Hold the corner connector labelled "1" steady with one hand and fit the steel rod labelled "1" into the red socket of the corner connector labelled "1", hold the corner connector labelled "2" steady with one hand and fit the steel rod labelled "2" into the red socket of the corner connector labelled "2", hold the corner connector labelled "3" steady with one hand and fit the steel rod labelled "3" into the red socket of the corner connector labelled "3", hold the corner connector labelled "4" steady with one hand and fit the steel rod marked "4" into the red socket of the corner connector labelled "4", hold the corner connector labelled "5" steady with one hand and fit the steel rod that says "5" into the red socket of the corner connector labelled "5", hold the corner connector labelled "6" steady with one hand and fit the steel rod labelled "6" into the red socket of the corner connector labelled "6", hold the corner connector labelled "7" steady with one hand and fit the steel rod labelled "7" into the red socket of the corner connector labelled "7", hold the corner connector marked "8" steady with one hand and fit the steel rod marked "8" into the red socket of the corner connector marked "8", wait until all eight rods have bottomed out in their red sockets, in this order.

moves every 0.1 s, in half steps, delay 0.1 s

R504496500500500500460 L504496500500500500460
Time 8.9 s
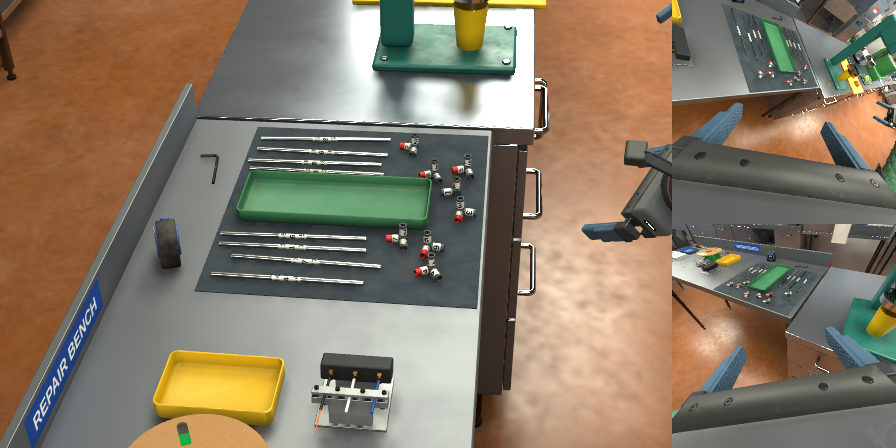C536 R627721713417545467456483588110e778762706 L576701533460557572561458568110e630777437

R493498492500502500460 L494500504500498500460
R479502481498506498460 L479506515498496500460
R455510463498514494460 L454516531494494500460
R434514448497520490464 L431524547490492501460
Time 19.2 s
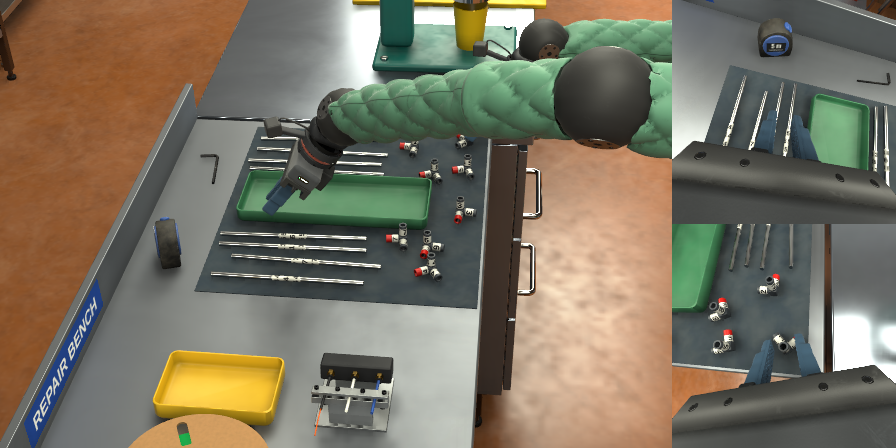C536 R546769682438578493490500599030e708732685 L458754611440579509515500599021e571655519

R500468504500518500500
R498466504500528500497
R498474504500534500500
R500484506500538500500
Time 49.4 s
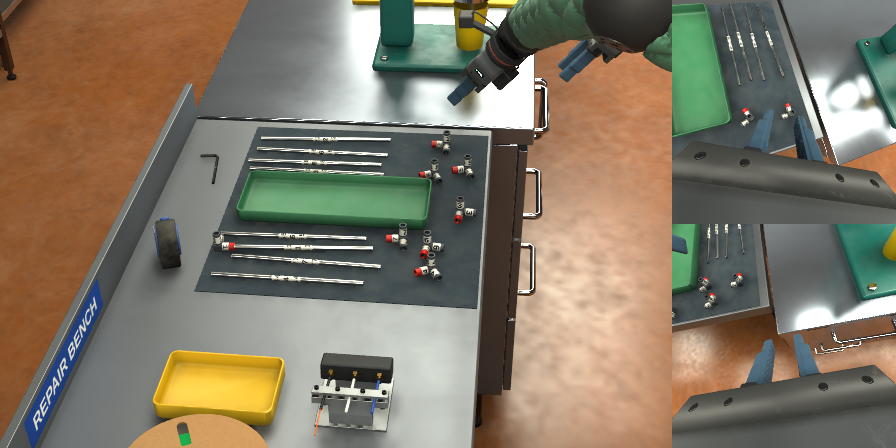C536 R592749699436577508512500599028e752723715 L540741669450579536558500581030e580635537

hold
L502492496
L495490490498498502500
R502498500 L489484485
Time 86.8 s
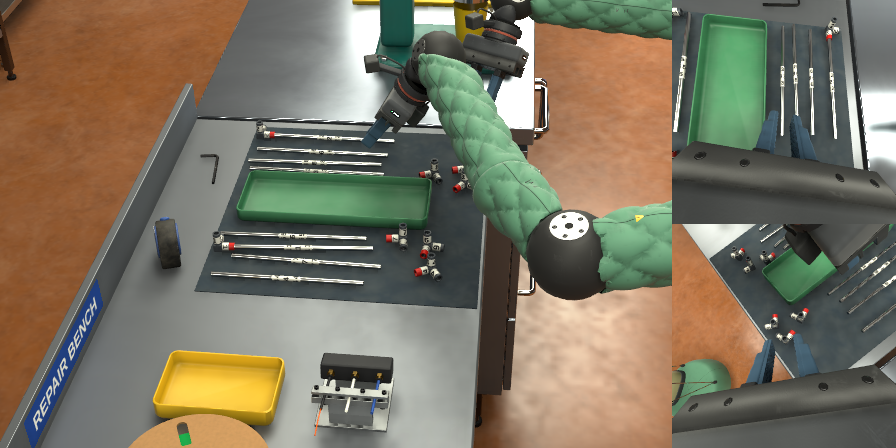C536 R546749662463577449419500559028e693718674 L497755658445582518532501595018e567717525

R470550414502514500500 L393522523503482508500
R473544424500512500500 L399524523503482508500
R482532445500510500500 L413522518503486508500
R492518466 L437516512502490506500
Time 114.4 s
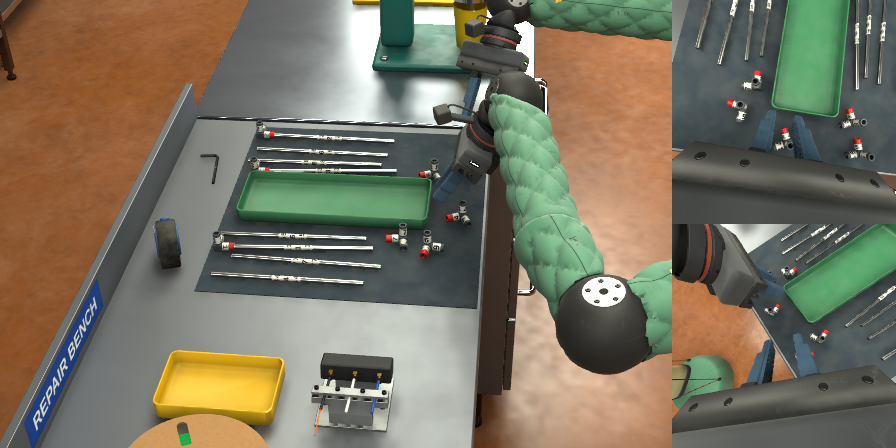C536 R545744647465579449417500556028e691717671 L523757618448585510519500598024e570712486

R476524447500540502500 L403476454500498504500
R479526449500538502500 L403484454502498504500
R478526447500538500500 L399490453502498506500
R479526449500538500500 L401500454
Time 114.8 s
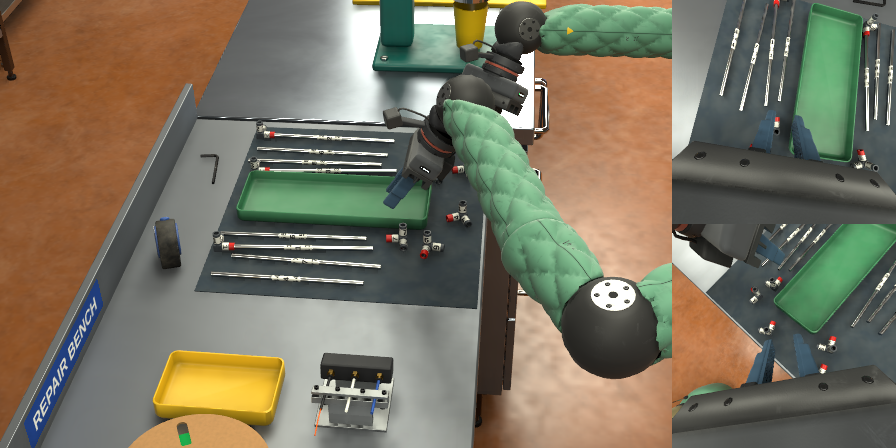C536 R540750638454579459433500575028e692721671 L505754610447584510518500598024e571711483

R478528447500538502500 L401506454500498506500e498500506
R481532451500538502500 L403510454
R483532453500538500500 L403512454500498506500
R486522465500530500500e473516454 L405518454
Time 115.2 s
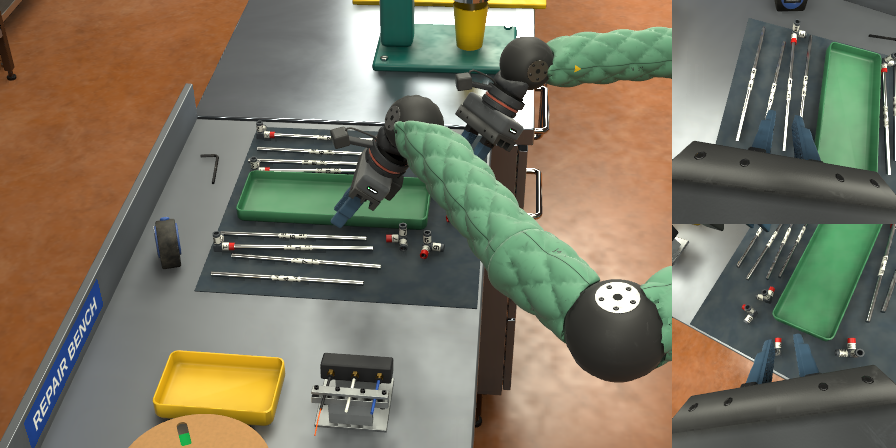C536 R534758626443578475459500591028e690722667 L481756599444582509517500599024e571710481

R492516472500520500500e477514459 L405522454502498506500
R499508486500510500500 L413522460
L426520467
L457512481500500504500
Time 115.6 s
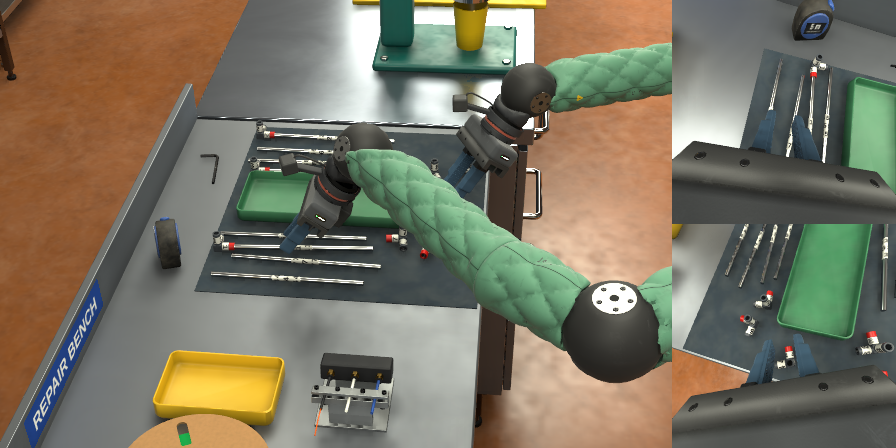C536 R532761621441579482471500596028e688724665 L461761590442581510515499599024e570712484

L479504489
hold
L502494498
hold
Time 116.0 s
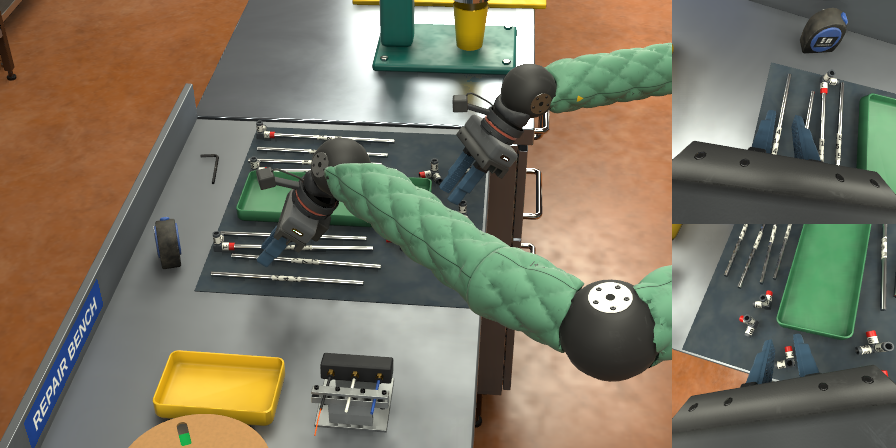C536 R532761622441579482471500596028e688723665 L457763588441580510515500599024e570712484

R502496500 L502496500
hold
hold
hold
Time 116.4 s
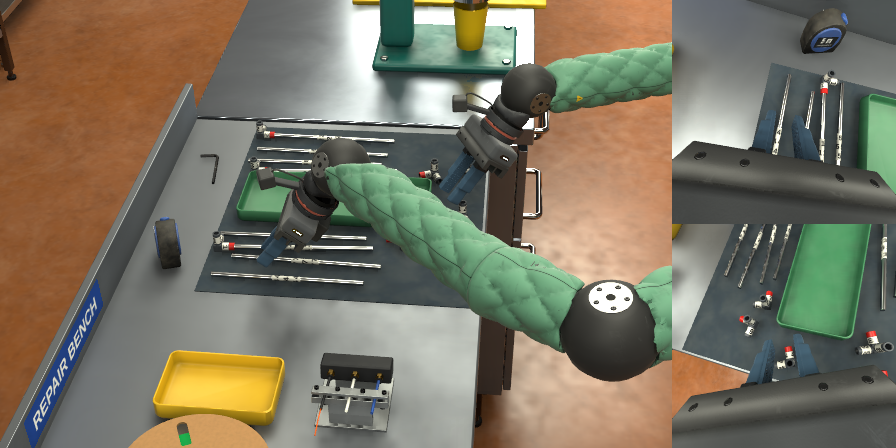C536 R532761622441579482471500596028e688723665 L456763588441580510515500599024e570712484

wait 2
L504494498
hold
L504494500
hold
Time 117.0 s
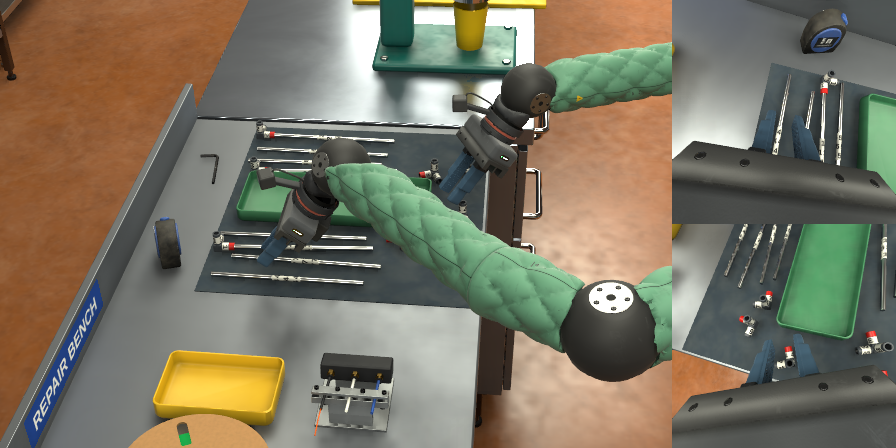C536 R532761622441579482471500596028e688723665 L457763588441580510515500599024e570712484

hold
R504516500 L502514500
R504536500498502502500 L502534500
R504550500 L500548500
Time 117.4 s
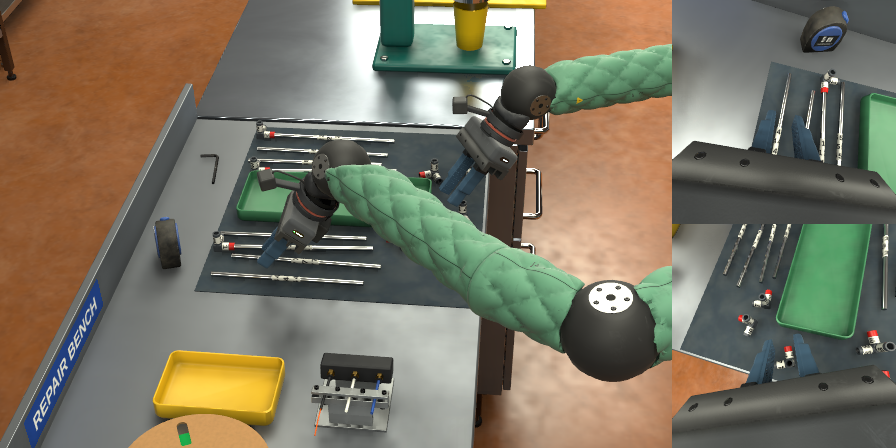C536 R532765622440578482471500596028e689726664 L457766588441580510515500599024e570713485

R504546502 L500544500
R504530500 L502528500
R506514500 L504510500
hold
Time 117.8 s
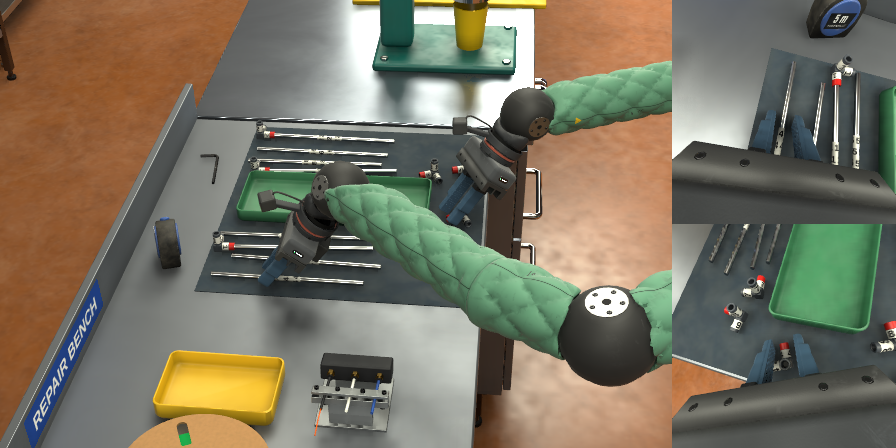C536 R532773622440578482472501596028e689730664 L456773588441580510515500599024e571715485

hold
hold
R502496498500500500473
hold
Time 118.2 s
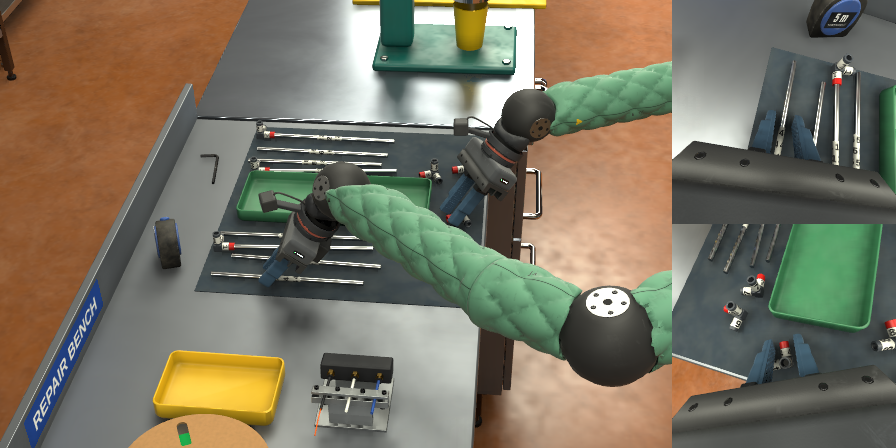C536 R533773622440578482472501596028e689730664 L456773588441580510515500599024e571716485

hold
hold
hold
hold
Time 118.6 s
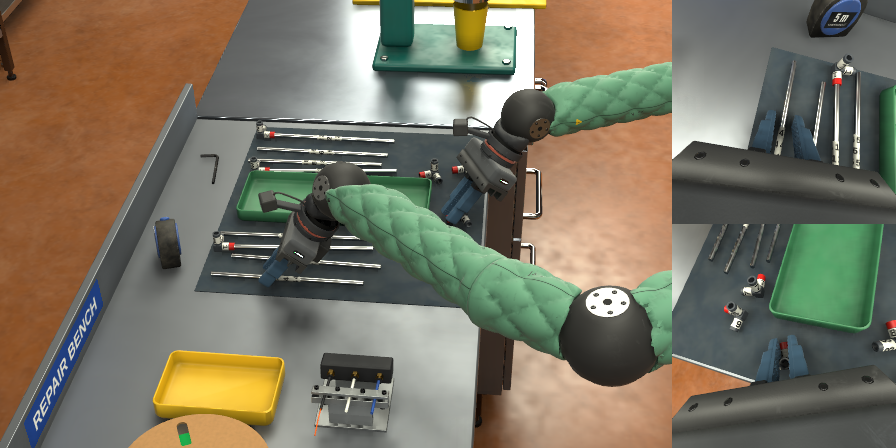C536 R533773622440578482472501596013e689730664 L456773588441580509515500599024e571716485

L502496500500500500476
hold
hold
hold
hold
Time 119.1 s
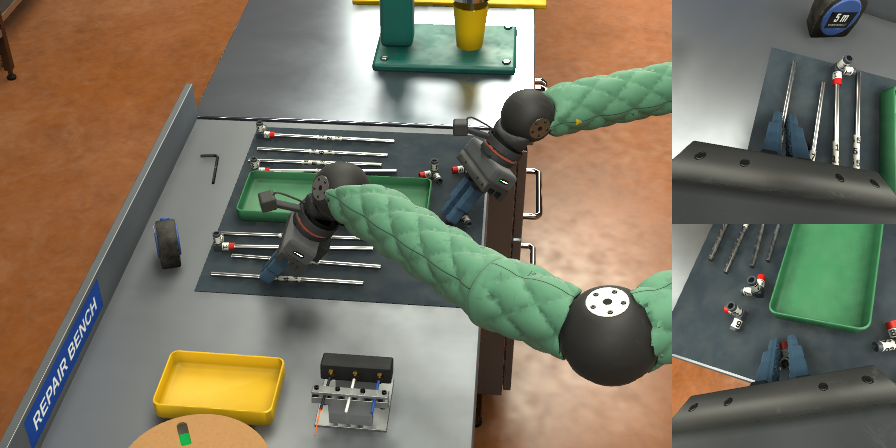C536 R532773622440578482472501596013e689730664 L456773588441580509515500599007e571716485

hold
R504486500
R504468502
R506446506500494500500 L504486500
R511428511500484500500 L504468500
R515430517500476502500 L510446503500506500500
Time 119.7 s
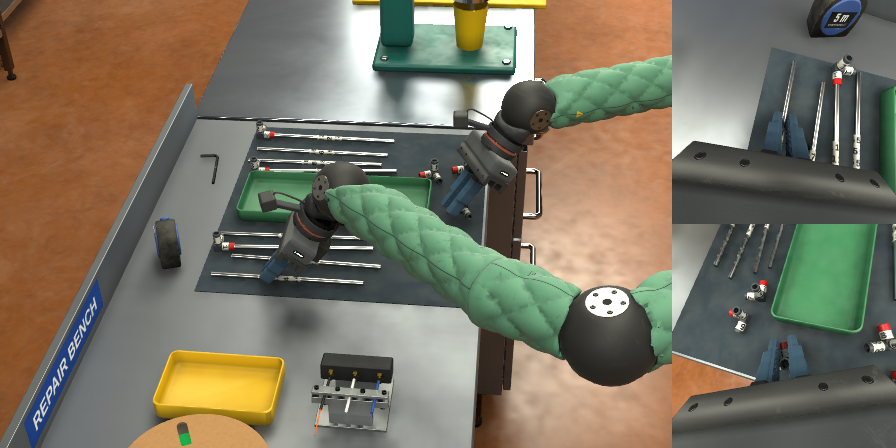C536 R533768622440578481470500596013e689727665 L456773588441580509515500599007e571715485

R520442523500468502500 L523426509500514500500
R520462527500462500500 L535428512500522500500
R520472531500460500500 L545446515500532500500
R520480529500460500500 L551468519500538500500
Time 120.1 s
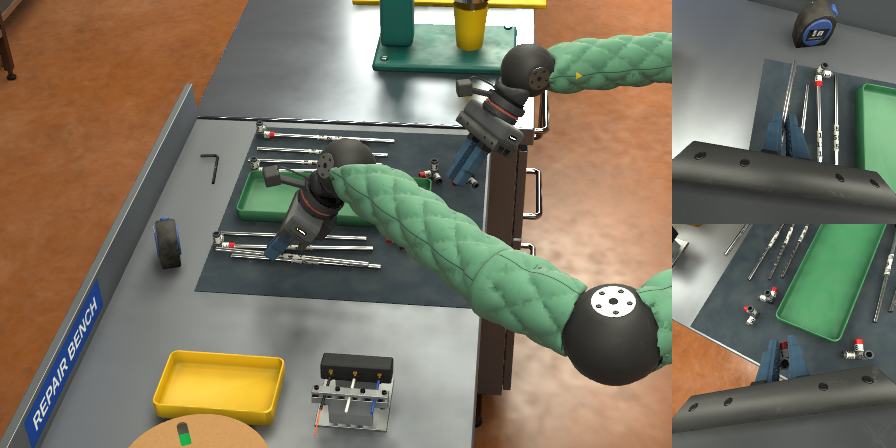C536 R536757627445578469451500587013e691723669 L460761589442580514524500597007e571712481

R522484531500460500500 L553478519500540500500
R522486533500460500500 L555480520500540500500
R524490532500460500500 L557480520500540500500
R524492530500462500500 L557480520502540500500
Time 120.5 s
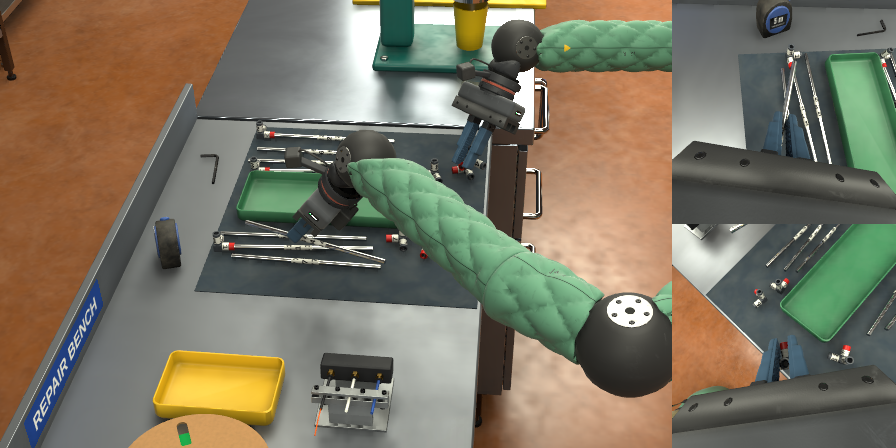C536 R539754633456578455428500570013e691723668 L470756593448580529549501587007e573709474

R524492530500462500500 L555480518502540500500
R522494525500466500500 L555482518500540498500e502496496
R517496517500474500500 L557484518500540498500e500498500
R513498511500486500500 L557484518500540500500e500500500
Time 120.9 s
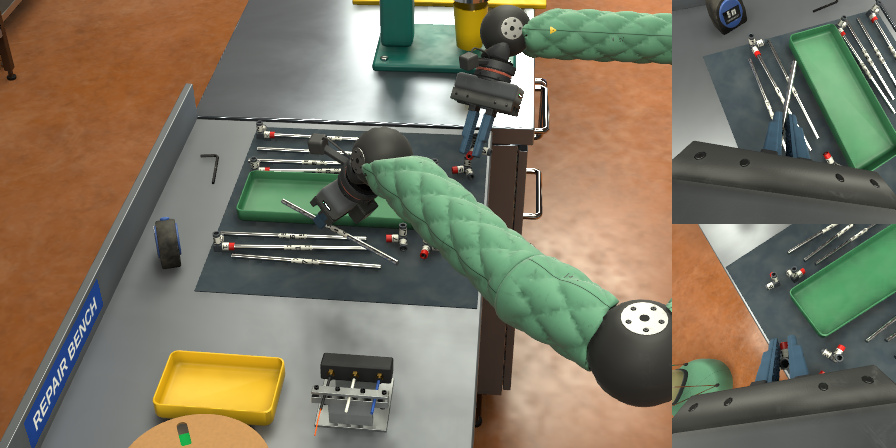C536 R544753640471578444411500546013e687719665 L483753598460580544574500567007e576706467

R508496503500494500500 L559486518500542500500e500500500
L559488518500540500500e498502504
L559488516502540500500e497508508
L561492516500540500500
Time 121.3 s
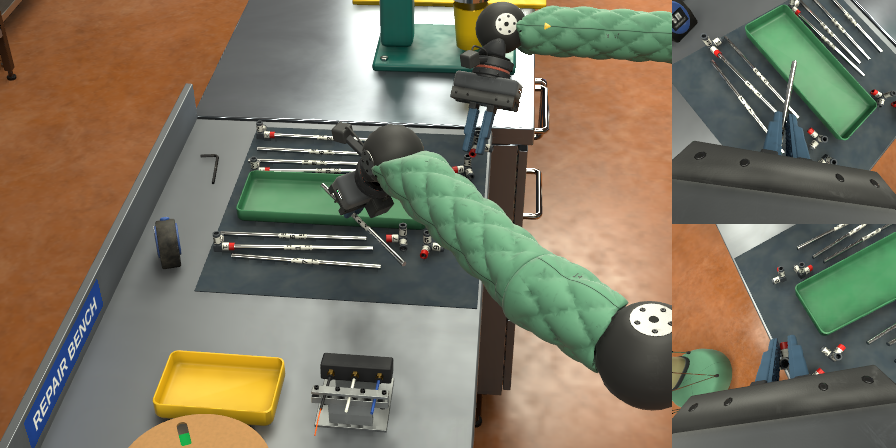C536 R544753641474578443409500542013e687719664 L494751602474580554590501543007e577704464

L557496514500540498500
L557494516500540498500
L559496516500540500500
L559498516500540500500
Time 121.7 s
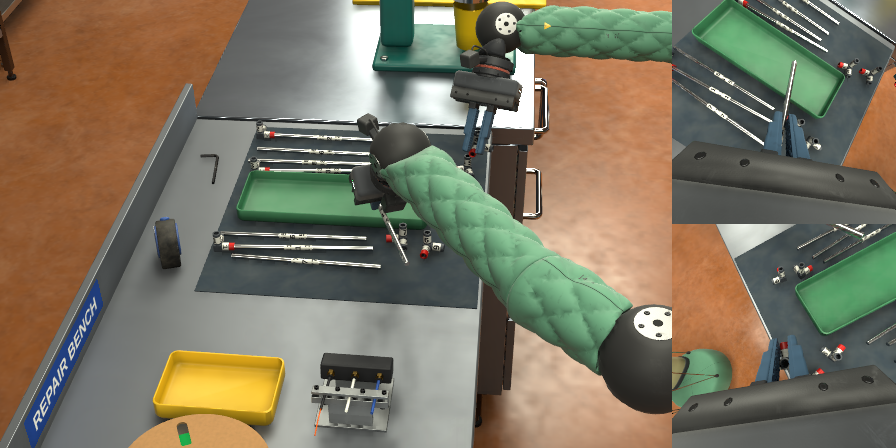C536 R544753641474578443409500542013e687719664 L506751605490580559599500516007e577705464

L561500514500540500500
L557498514500540500500
L559498514500540500500
L559498514500540498500
